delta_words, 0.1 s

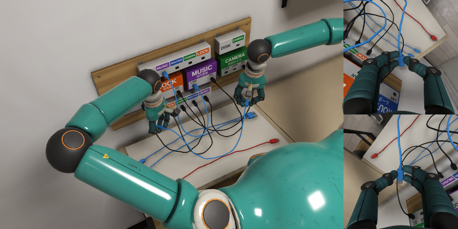R 195 754 773, -6 99 10, -96 -8 28, 9, tips 0 -14 145, 12 12 146, -12 12 146. L -117 734 667, 1 98 17, -45 16 -88, 7, tips 0 14 144, 12 -11 146, -12 -11 146. Base. Camera 980, -8 71 70, 99 11 0

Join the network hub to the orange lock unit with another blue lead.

R left 21 up 25 away 9 ccw 10 close 9t500517493i500487495m500488495 L left 7 up 26 away 21 tipaway 1 cw 10 close 7t500485493i500511495m500513494 B500500500
